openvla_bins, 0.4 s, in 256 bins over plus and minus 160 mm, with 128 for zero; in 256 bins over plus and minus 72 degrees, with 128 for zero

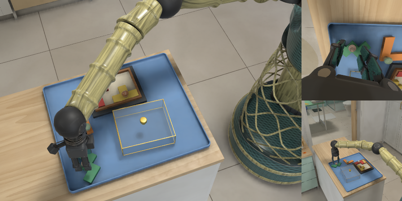R -218 187 1242, 0 55 83, -9 -83 55, 46. Camera 2034, 0 -55 -84

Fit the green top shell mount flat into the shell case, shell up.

128 137 146 128 128 128 104
